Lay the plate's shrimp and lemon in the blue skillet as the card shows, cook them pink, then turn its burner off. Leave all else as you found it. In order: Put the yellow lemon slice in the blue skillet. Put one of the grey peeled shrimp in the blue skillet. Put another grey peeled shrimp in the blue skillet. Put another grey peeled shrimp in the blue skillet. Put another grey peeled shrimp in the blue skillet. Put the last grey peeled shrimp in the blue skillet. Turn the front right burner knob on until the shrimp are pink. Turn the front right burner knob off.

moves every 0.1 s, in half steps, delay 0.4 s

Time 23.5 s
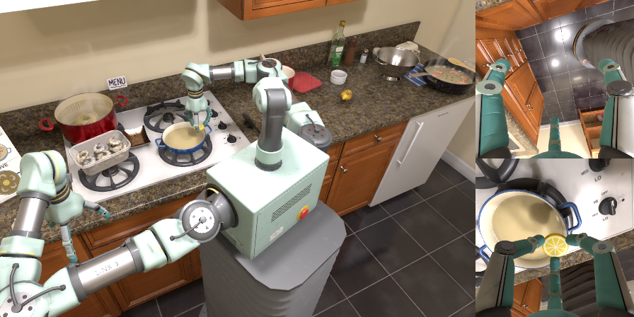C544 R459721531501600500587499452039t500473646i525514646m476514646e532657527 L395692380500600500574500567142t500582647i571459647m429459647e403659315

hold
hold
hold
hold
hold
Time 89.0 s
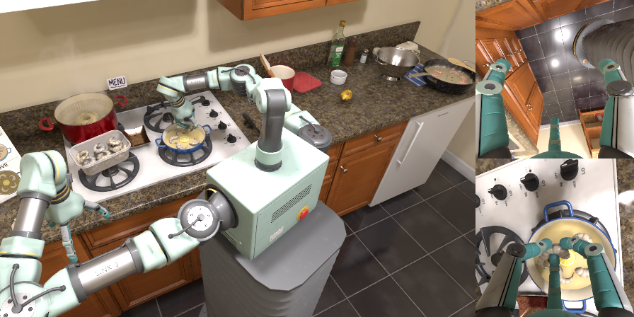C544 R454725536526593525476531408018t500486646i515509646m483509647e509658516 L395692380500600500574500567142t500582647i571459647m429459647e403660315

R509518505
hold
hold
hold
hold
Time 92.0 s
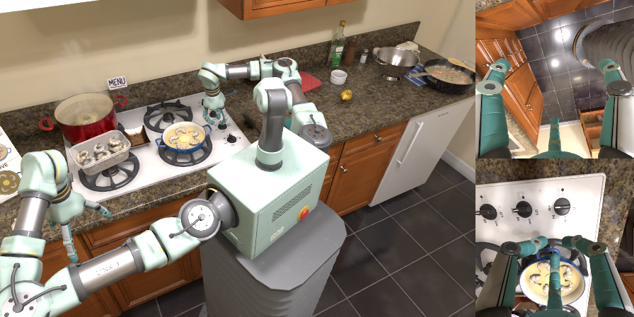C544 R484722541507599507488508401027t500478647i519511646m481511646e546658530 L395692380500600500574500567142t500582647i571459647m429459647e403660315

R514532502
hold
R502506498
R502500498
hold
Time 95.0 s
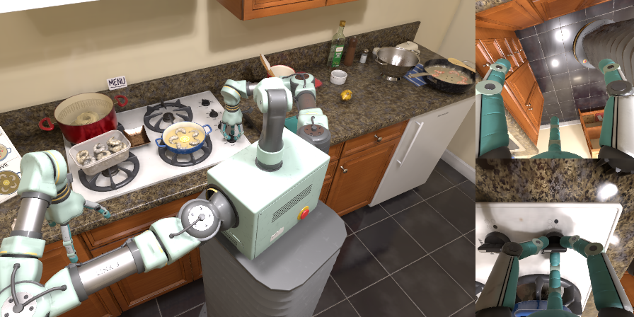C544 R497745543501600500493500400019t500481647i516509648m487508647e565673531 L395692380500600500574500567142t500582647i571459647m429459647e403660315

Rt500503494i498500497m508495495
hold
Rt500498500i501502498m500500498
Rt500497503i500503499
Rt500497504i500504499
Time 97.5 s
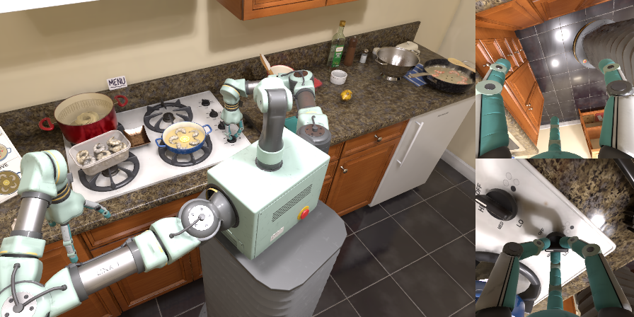C544 R496745544500600500559500419016t500483646i515509649m489508649e564670531 L395692380500600500574500567142t500582647i571459647m429459647e403660315

hold
hold
hold
hold
hold
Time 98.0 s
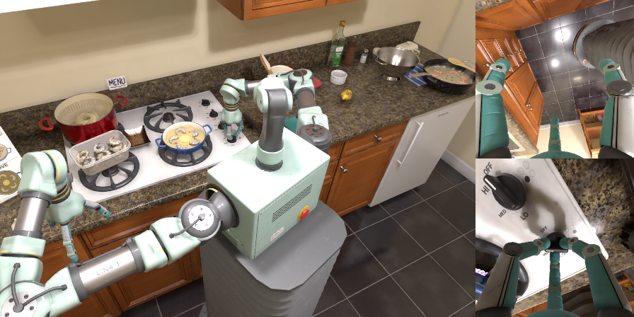C544 R496745544501600500574499433017t500483646i514510648m487507648e564669531 L395692380500600500574500567142t500582647i571459647m429459647e403660315

hold
hold
hold
hold
hold
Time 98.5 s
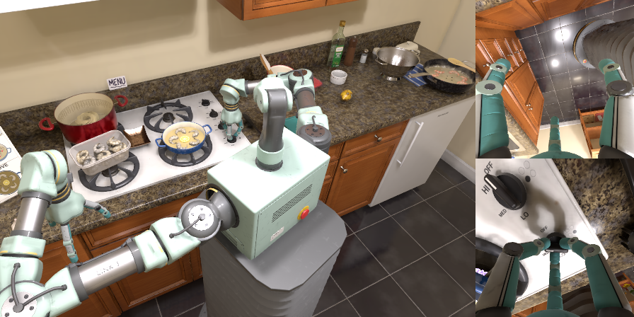C544 R496745544501600500574499433017t500483646i514510648m487507648e563669531 L395692380500600500574500567142t500582647i571459647m429459647e403660315

hold
hold
hold
hold
hold
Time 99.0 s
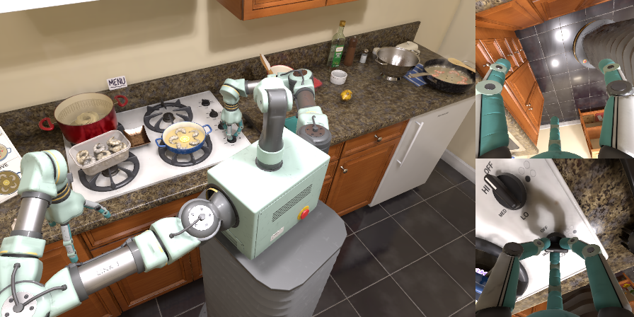C544 R496745544501600500574499433017t500483646i514510648m487507648e564669531 L395692380500600500574500567142t500582647i571459647m429459647e403660315

hold
hold
hold
hold
hold
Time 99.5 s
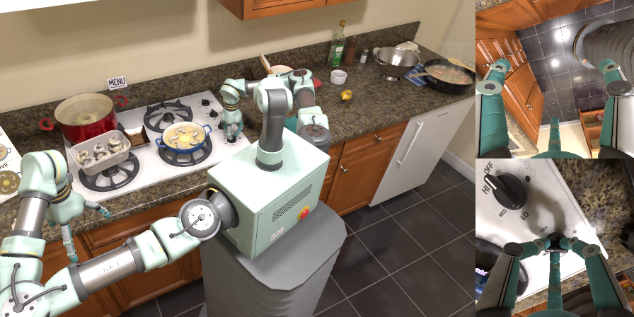C544 R496745544501600500574499433017t500483646i514510648m487507648e564669531 L395692380500600500574500567142t500582647i571459647m429459647e403660315

hold
hold
hold
hold
hold
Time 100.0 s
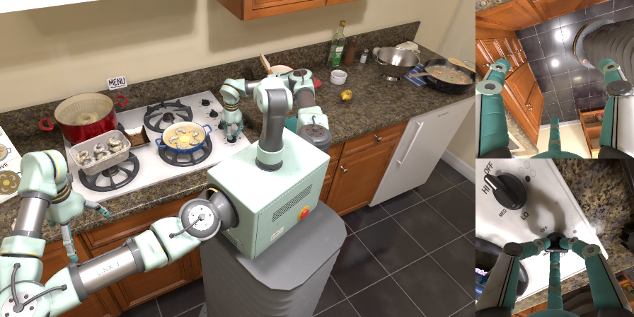C544 R496745544501600500574499433017t500483646i514510648m487507648e563669531 L395692380500600500574500567142t500582647i571459647m429459647e403660315

hold
hold
hold
hold
hold
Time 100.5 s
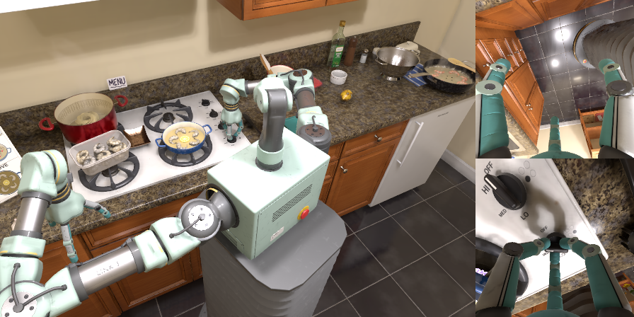C544 R496745544501600500574499433017t500483646i514510648m487507648e563669531 L395692380500600500574500567142t500582647i571459647m429459647e403660315

hold
hold
hold
hold
hold
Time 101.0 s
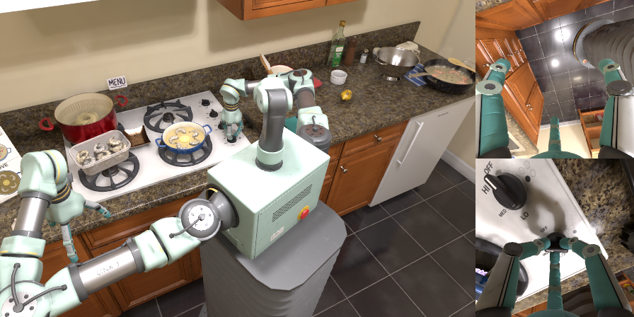C544 R496745544501600500574499433017t500483646i514510648m487507648e563669531 L395692380500600500574500567142t500582647i571459647m429459647e403660315

hold
hold
hold
hold
hold
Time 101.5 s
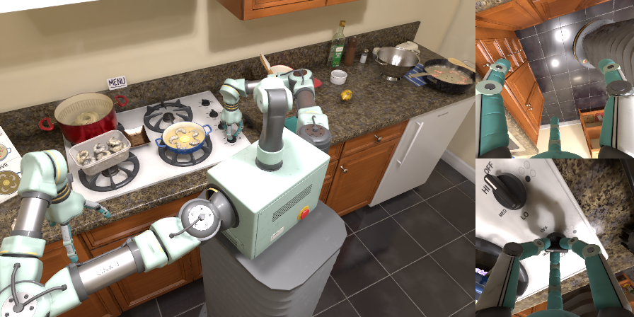C544 R496745544501600500574499433017t500483646i514510648m487507648e563669531 L395692380500600500574500567142t500582647i571459647m429459647e403660315

hold
hold
hold
hold
hold
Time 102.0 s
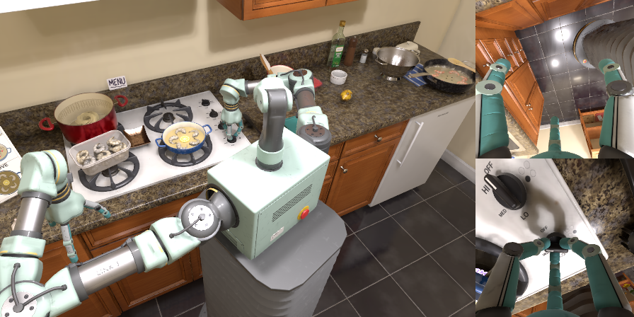C544 R496745544501600500575499433017t500483646i514510648m487507648e563669531 L395692380500600500574500567142t500582647i571459647m429459647e403660315

hold
hold
hold
hold
hold
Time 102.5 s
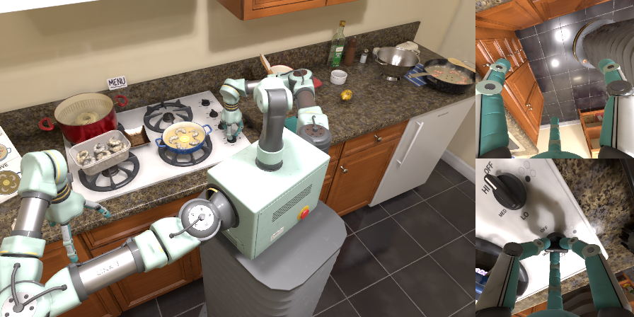C544 R496745544501600500575499433017t500483646i514510648m487507648e563669531 L395692380500600500574500567142t500582647i571459647m429459647e403660315

hold
hold
hold
hold
hold
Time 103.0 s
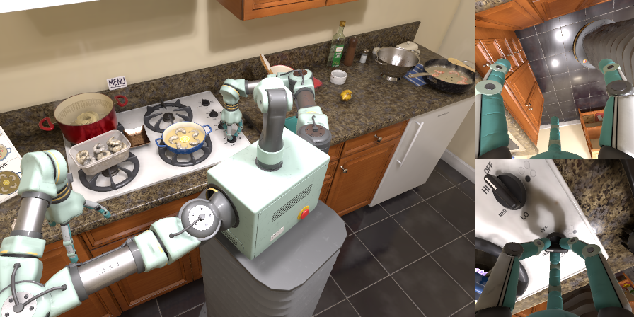C544 R496745544501600500575499433017t500483646i514510648m487507648e563669531 L395692380500600500574500567142t500582647i571459647m429459647e403660315

hold
hold
hold
hold
hold
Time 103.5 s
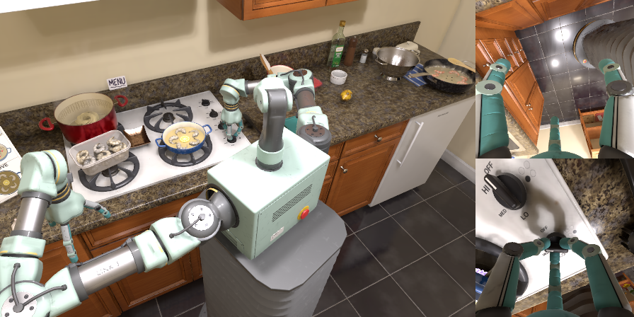C544 R496745544501600500575499433017t500483646i514510648m487507648e563669531 L395692380500600500574500567142t500582647i571459647m429459647e403660315

hold
hold
hold
hold
hold
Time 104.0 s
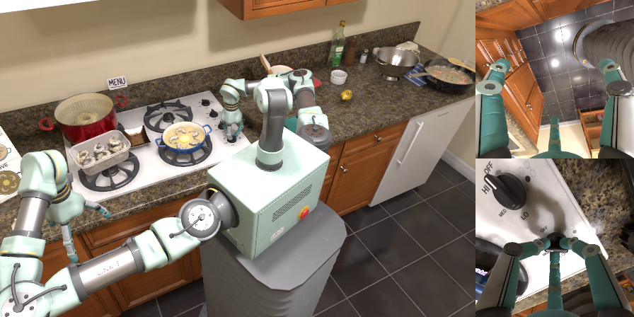C544 R496745544501600500575499433017t500483646i514510648m487507648e563669531 L395692380500600500574500567142t500582647i571459647m429459647e403660315

hold
hold
hold
hold
hold
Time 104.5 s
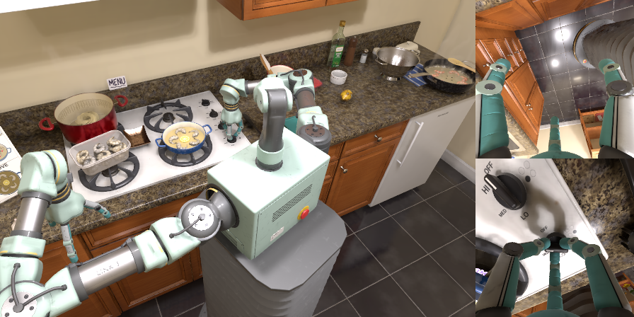C544 R496745544501600500575499433017t500483646i514510648m487507648e563669531 L395692380500600500574500567142t500582647i571459647m429459647e403660315

hold
hold
hold
hold
hold
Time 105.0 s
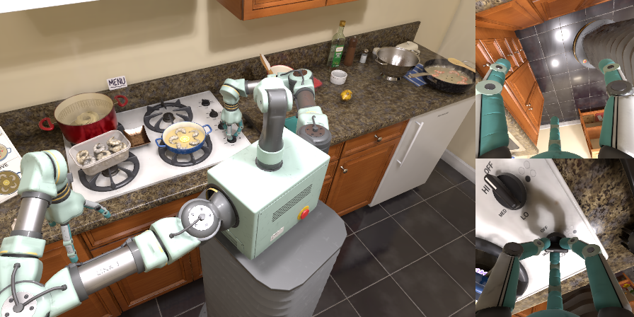C544 R496745544501600500575499433016t500483646i514510648m487507648e563669531 L395692380500600500574500567142t500582647i571459647m429459647e403660315

hold
hold
hold
hold
hold
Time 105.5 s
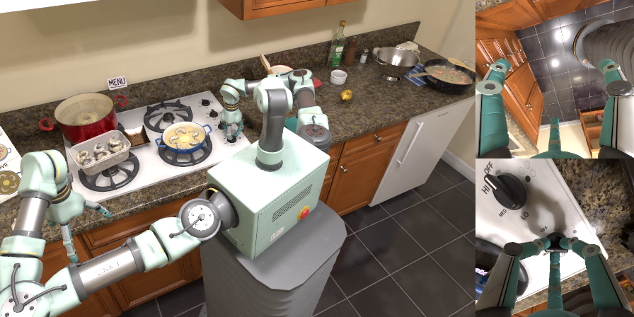C544 R496745544501600500575499433016t500483646i514510648m487507648e563669531 L395692380500600500574500567142t500582647i571459647m429459647e403660315

hold
hold
hold
hold
hold
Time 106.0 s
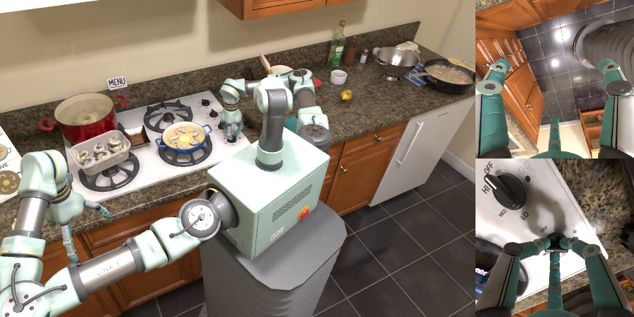C544 R496745544501600500575499433016t500483646i514510648m487507648e563669531 L395692380500600500574500567142t500582647i571459647m429459647e403660315

hold
hold
hold
hold
hold
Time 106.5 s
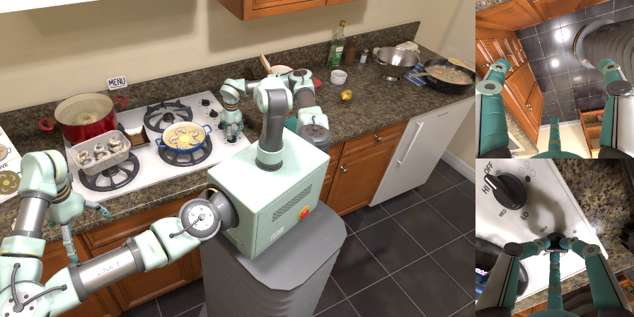C544 R496745544501600500575499433016t500483646i514510648m487507648e563669531 L395692380500600500574500567142t500582647i571459647m429459647e403660315

hold
hold
hold
hold
hold
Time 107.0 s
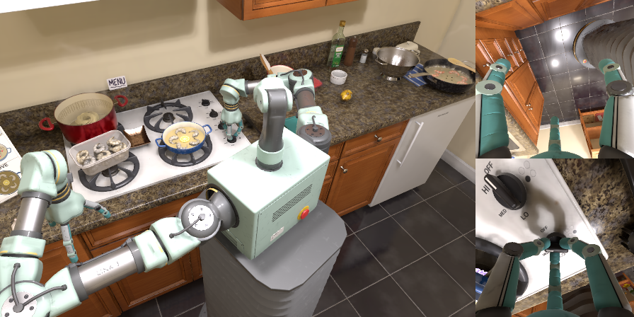C544 R496745544501600500575499433016t500483646i514510648m487507648e563669531 L395692380500600500574500567142t500582647i571459647m429459647e403660315

hold
hold
hold
hold
hold
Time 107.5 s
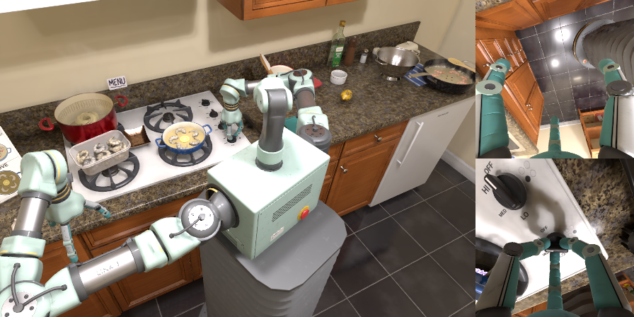C544 R496745544501600500575499433016t500483646i514510648m487507648e563669531 L395692380500600500574500567142t500582647i571459647m429459647e403660315

hold
hold
hold
hold
hold
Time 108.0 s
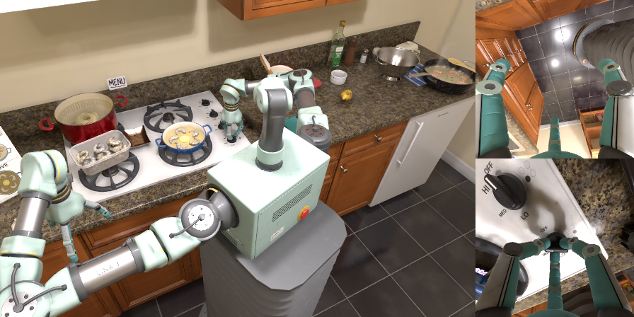C544 R496745544501600500575499433016t500483646i514510648m487507648e563669531 L395692380500600500574500567142t500582647i571459647m429459647e403660315

hold
hold
hold
hold
hold
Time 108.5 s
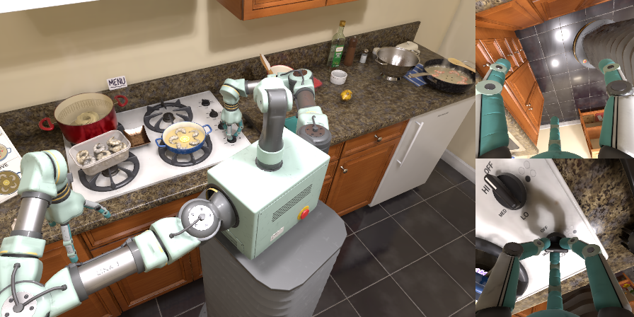C544 R496745544501600500575499433016t500483646i514510648m487507648e563669531 L395692380500600500574500567142t500582647i571459647m429459647e403660315

hold
hold
hold
hold
hold
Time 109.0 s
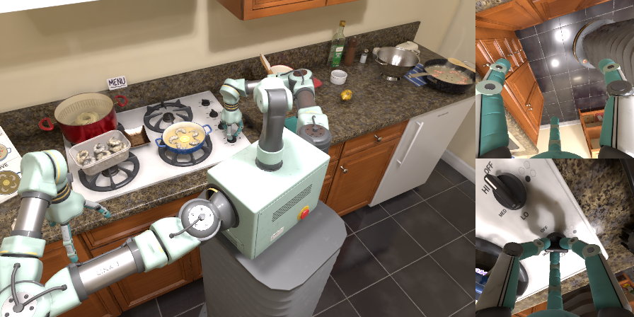C544 R496745544501600500575499433016t500483646i514510648m487507648e563669531 L395692380500600500574500567142t500582647i571459647m429459647e403660315

hold
hold
hold
hold
hold
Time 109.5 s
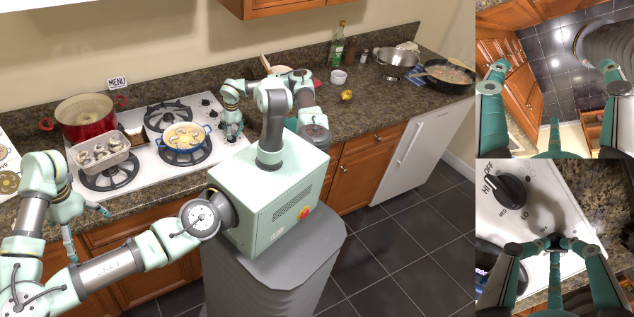C544 R496745544501600500575499433016t500483646i514510648m487507648e563669531 L395692380500600500574500567142t500582647i571459647m429459647e403660315

hold
hold
hold
hold
hold
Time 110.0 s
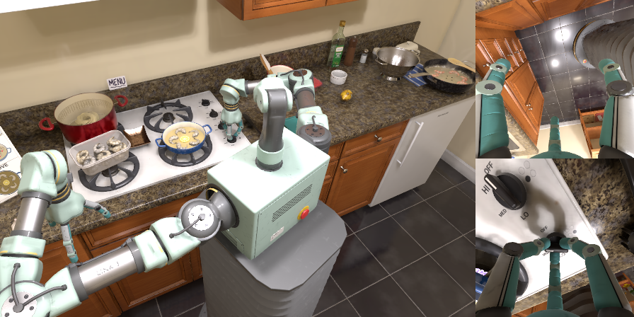C544 R496745544501600500575499433016t500483646i514510648m487507648e563669531 L395692380500600500574500567142t500582647i571459647m429459647e403660315

hold
hold
hold
hold
hold
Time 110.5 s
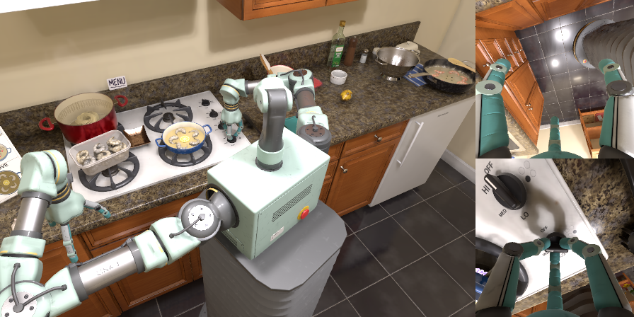C544 R496745544501600500575499433016t500483646i514510648m487507648e563669531 L395692380500600500574500567142t500582647i571459647m429459647e403660315

hold
hold
hold
hold
hold
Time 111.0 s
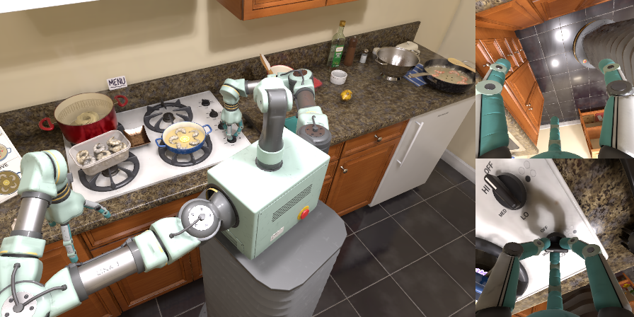C544 R496745544501600500575499433016t500483646i514510648m487507648e563669531 L395692380500600500574500567142t500582647i571459647m429459647e403660315

hold
hold
hold
hold
hold
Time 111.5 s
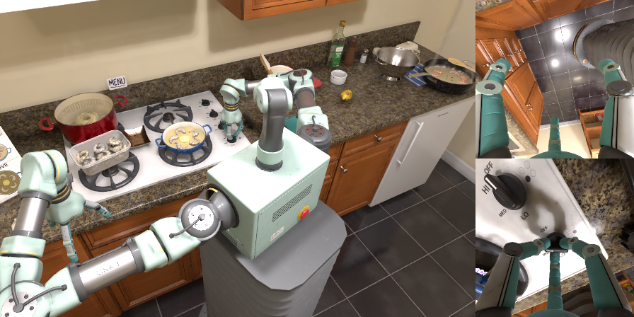C544 R496745544501600500575499433016t500483646i514510648m487507648e563669531 L395692380500600500574500567142t500582647i571459647m429459647e403660315

hold
hold
hold
hold
hold
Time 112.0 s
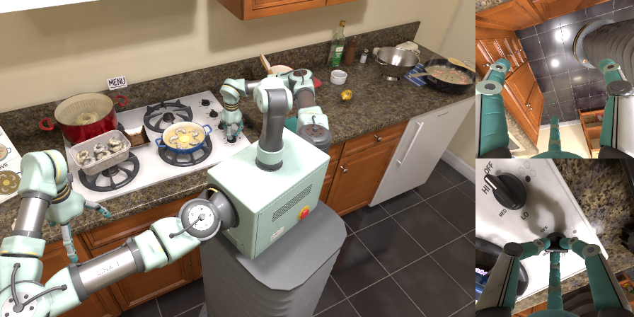C544 R496745544501600500575499433016t500483646i514510648m487507648e563669531 L395692380500600500574500567142t500582647i571459647m429459647e403660315

hold
hold
hold
hold
hold
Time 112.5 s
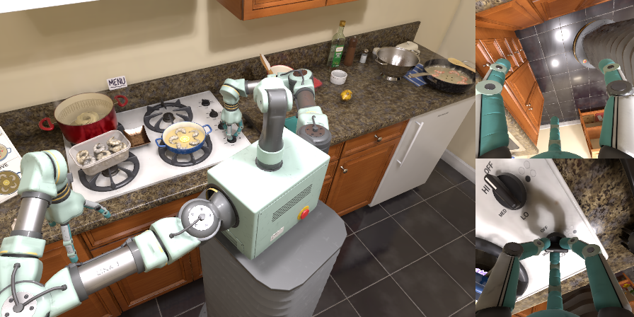C544 R496745544501600500575499433016t500483646i514510648m487507648e563669531 L395692380500600500574500567142t500582647i571459647m429459647e403660315

hold
hold
hold
hold
hold
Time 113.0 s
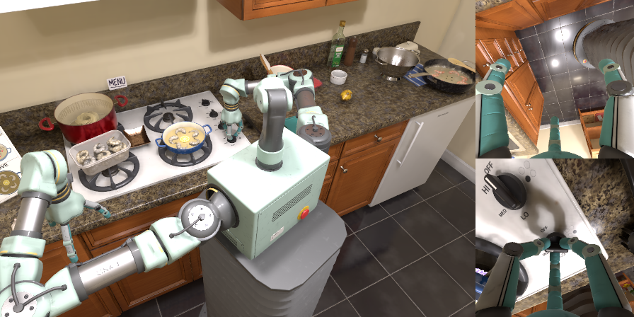C544 R496745544501600500575499433016t500483646i514510648m487507648e563669531 L395692380500600500574500567142t500582647i571459647m429459647e403660315

hold
hold
hold
hold
hold
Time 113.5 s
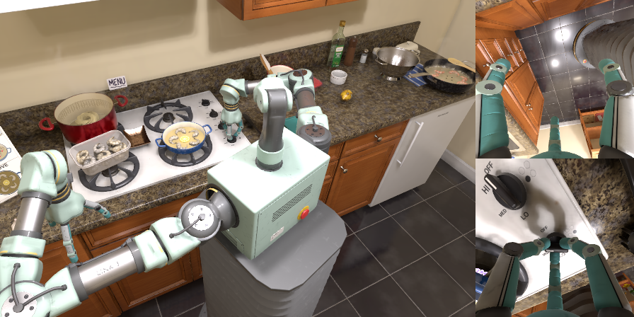C544 R496745544501600500575499433016t500483646i514510648m487507648e563669531 L395692380500600500574500567142t500582647i571459647m429459647e403660315

hold
hold
hold
hold
hold
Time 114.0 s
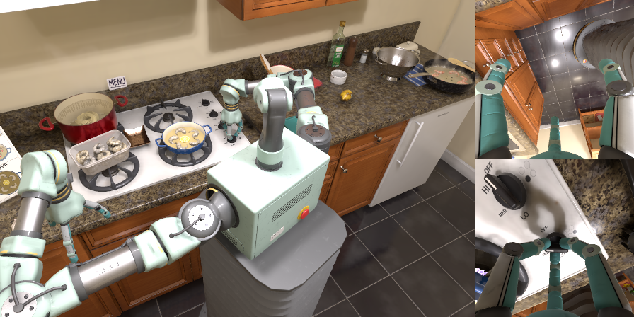C544 R496745544501600500575499433016t500483646i514510648m487507648e563669531 L395692380500600500574500567142t500582647i571459647m429459647e403660315

hold
hold
hold
hold
hold
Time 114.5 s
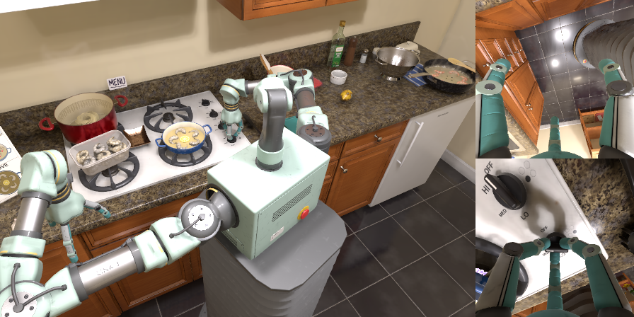C544 R496745544501600500575499433016t500483646i514510648m487507648e563669531 L395692380500600500574500567142t500582647i571459647m429459647e403660315

hold
hold
hold
hold
hold
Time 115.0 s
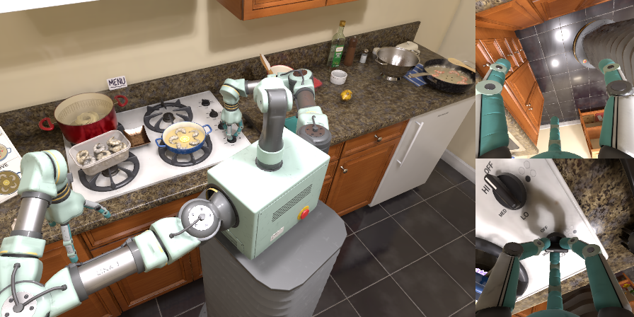C544 R496745544501600500575499433016t500483646i514510648m487507648e563669531 L395692380500600500574500567142t500582647i571459647m429459647e403660315

hold
hold
hold
hold
hold
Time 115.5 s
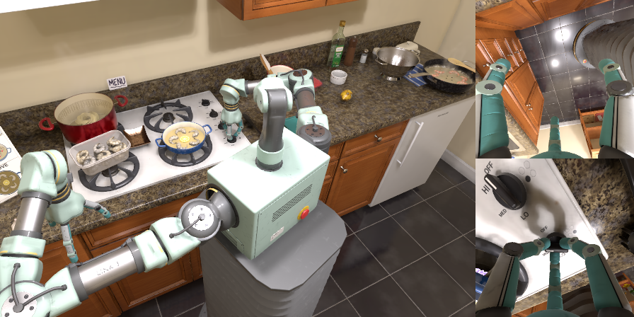C544 R496745544501600500575499433016t500483646i514510648m487507648e563669531 L395692380500600500574500567142t500582647i571459647m429459647e403660315

hold
hold
hold
hold
hold
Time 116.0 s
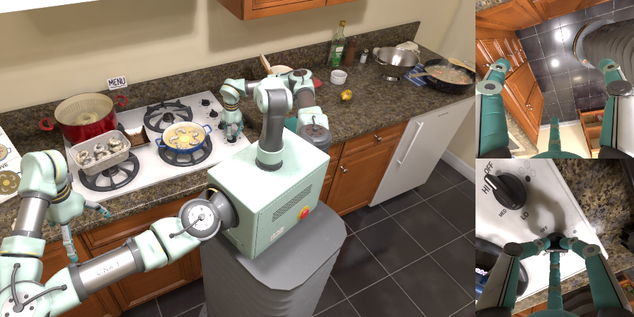C544 R496745544501600500575499433016t500483646i514510648m487507648e563669531 L395692380500600500574500567142t500582647i571459647m429459647e403660315

hold
hold
hold
hold
hold
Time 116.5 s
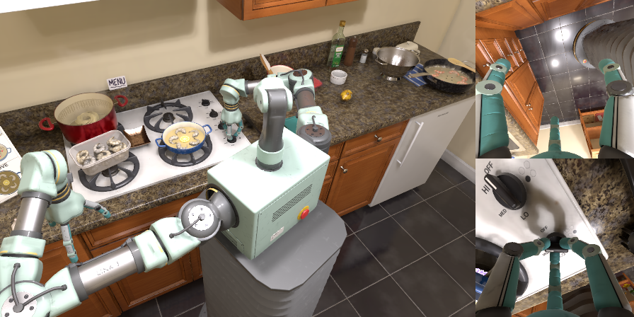C544 R496745544501600500575499433016t500483646i514510648m487507648e563669531 L395692380500600500574500567142t500582647i571459647m429459647e403660315

hold
hold
hold
hold
hold
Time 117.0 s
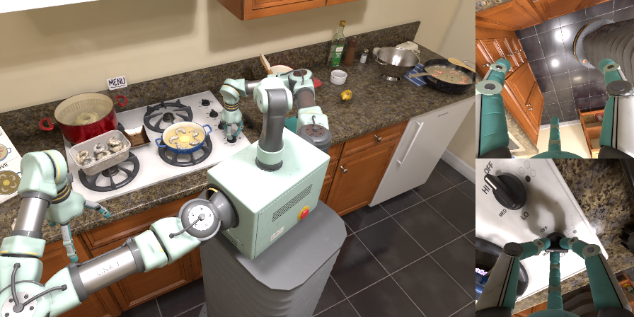C544 R496745544501600500575499433016t500483646i514510648m487507648e563669531 L395692380500600500574500567142t500582647i571459647m429459647e403660315

hold
hold
hold
hold
hold
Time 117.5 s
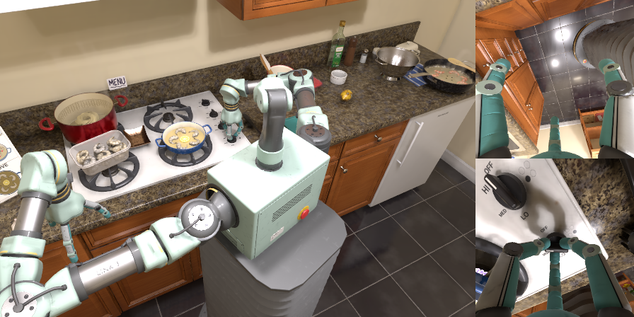C544 R496745544501600500575499433016t500483646i514510648m487507648e563669531 L395692380500600500574500567142t500582647i571459647m429459647e403660315

hold
hold
hold
hold
hold
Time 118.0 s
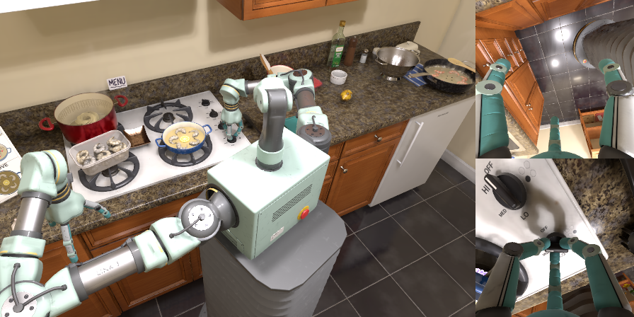C544 R496745544501600500575499433016t500483646i514510648m487507648e563669531 L395692380500600500574500567142t500582647i571459647m429459647e403660315

hold
hold
hold
hold
hold
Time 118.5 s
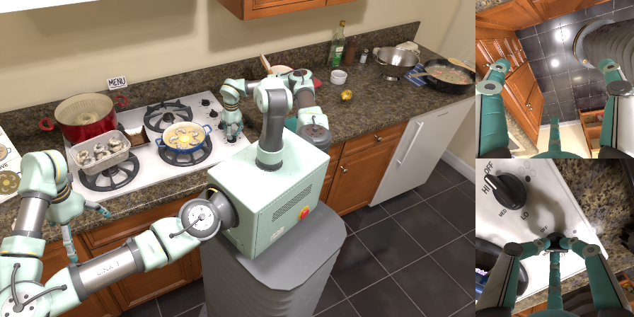C544 R496745544501600500575499433016t500483646i514510648m487507648e563669531 L395692380500600500574500567142t500582647i571459647m429459647e403660315

hold
hold
hold
hold
hold
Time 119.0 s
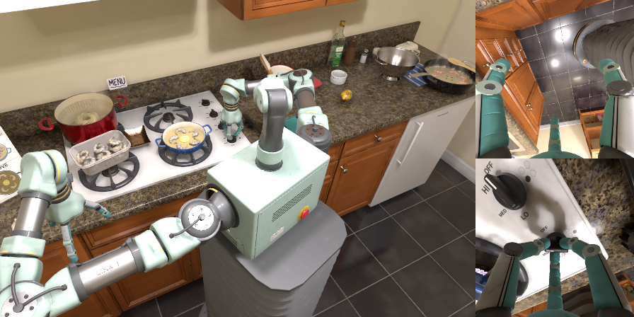C544 R496745544501600500575499433016t500483646i514510648m487507648e563669531 L395692380500600500574500567142t500582647i571459647m429459647e403660315

hold
hold
hold
hold
hold
